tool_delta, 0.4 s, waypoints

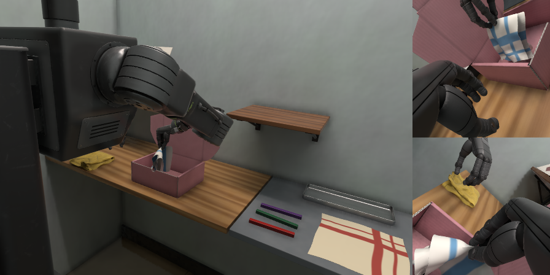R -171 375 1061, -21 97 12, -84 -24 48, 0, tips 11 28 105, 17 38 104, 2 42 106, -11 39 102, -23 40 92. L -366 392 1075, 16 98 7, -89 17 -42, 33, tips 13 -17 104, 18 -62 105, 3 -62 105, -11 -62 102, -23 -64 92. Base. Camera 528, 2 29 96, 100 -7 0

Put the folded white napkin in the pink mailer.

R499512525500500500500t504527489i499488494m501493496r500500500l500500500 L500500500500500500499t500501500i500500500m500500500r500499500l499500500 B500500500
